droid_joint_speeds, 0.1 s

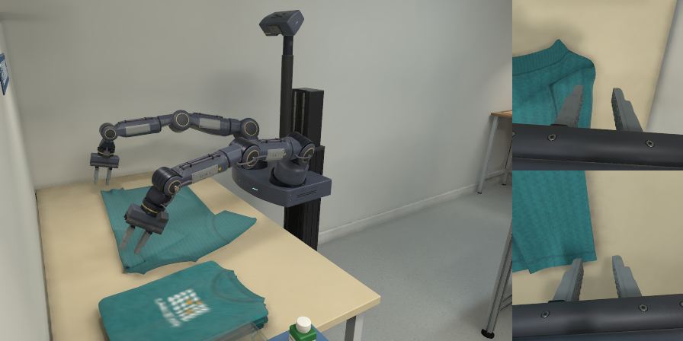R joints 5 76 0 16 -21 73 94, 753 -284 63, 23 -3 -97, 96 -13 24, 35. L joints 11 77 -9 12 2 56 -115, 810 339 66, 53 -7 -84, 84 -12 54, 35. Torso joints 479. Base. Camera 1038 1317 625, -54 -78 -32, -83 56 1

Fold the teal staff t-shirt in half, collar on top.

[0.00, -0.14, -0.01, 0.27, 0.00, -0.07, 0.05, 0.68, -0.05, -0.15, -0.04, 0.27, -0.03, -0.03, 0.04, 0.68, 0.002, 0.000, 0.000, 0.00]
